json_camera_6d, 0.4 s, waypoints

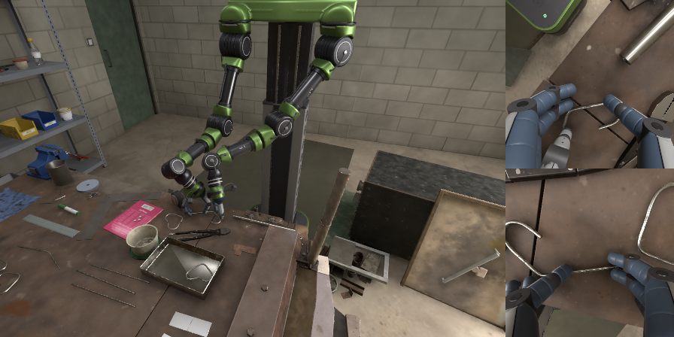R -245 192 1115, 0 87 50, -100 3 -6, 47, tips 0 -32 144, 12 31 146, -12 34 145. L -144 194 1109, 3 81 58, 32 55 -77, 37, tips 0 26 145, 12 -26 146, -12 -29 148. Camera 1628, 0 -84 -55
{"right": {"position": [-0.245, 0.192, 1.115], "rotation": [0.067, 0.495, -0.866, -0.998, 0.033, -0.059], "gripper": 0.047, "thumb": [0.000, -0.032, 0.144], "index": [0.012, 0.031, 0.146], "middle": [-0.012, 0.034, 0.145]}, "left": {"position": [-0.144, 0.194, 1.109], "rotation": [0.946, -0.208, 0.247, 0.322, 0.547, -0.773], "gripper": 0.037, "thumb": [0.000, 0.026, 0.145], "index": [0.012, -0.026, 0.146], "middle": [-0.012, -0.029, 0.148]}}

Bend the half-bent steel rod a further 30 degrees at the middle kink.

{"right": {"position": [-0.262, 0.193, 1.110], "rotation": [0.003, 0.511, -0.859, -1.000, 0.004, -0.002], "gripper": 0.050, "thumb": [0.000, -0.034, 0.145], "index": [0.012, 0.032, 0.146], "middle": [-0.012, 0.033, 0.146]}, "left": {"position": [-0.153, 0.189, 1.115], "rotation": [0.917, -0.237, 0.321, 0.399, 0.517, -0.758], "gripper": 0.045, "thumb": [0.000, 0.033, 0.147], "index": [0.012, -0.026, 0.146], "middle": [-0.012, -0.031, 0.150]}}
